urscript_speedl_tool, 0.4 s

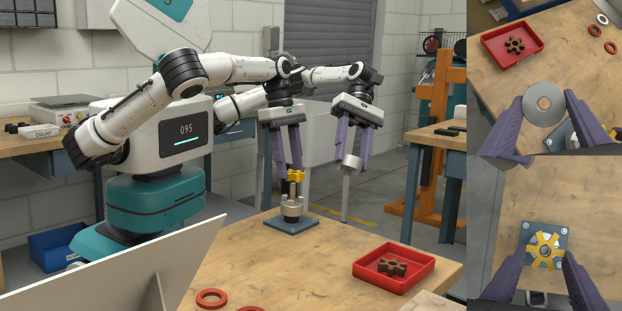R 148 331 1106, 16 97 -18, -72 0 -69, 52. L 287 292 1059, -22 75 -62, -90 -40 -17, 57. Base. Camera 473, 0 25 97, 100 -1 0

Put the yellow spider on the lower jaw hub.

speedl(in_tool([-0.008, 0.001, 0.042, 0.00, 0.00, 0.00]), a=5) # right
rq_move(153) # right
speedl(in_tool([0.000, 0.000, 0.000, 0.00, 0.00, 0.00]), a=5) # left
rq_move(162) # left
set_base([0.000, 0.000, 0.000])
